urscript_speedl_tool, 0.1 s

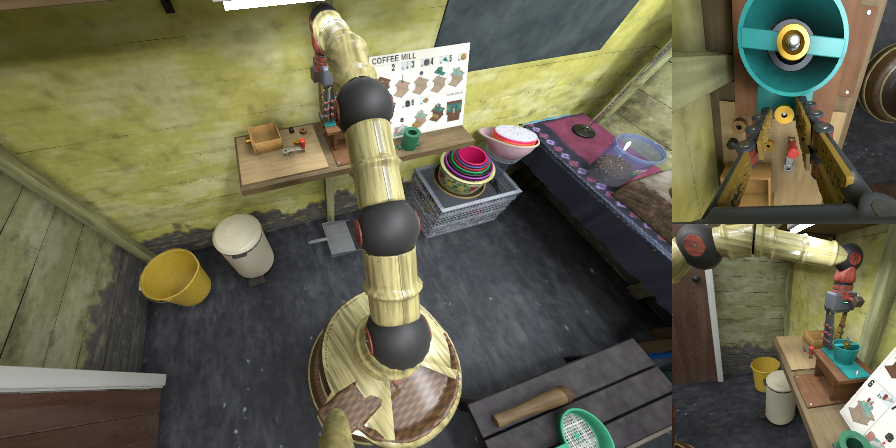R -33 563 843, -1 100 1, 42 1 -91, 30. Base. Camera 1484, 0 84 54, 100 0 0

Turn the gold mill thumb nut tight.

speedl(in_tool([0.007, -0.004, -0.002, -0.02, -0.03, -0.35]), a=5)
rq_move(225)
set_base([0.000, 0.000, 0.00])
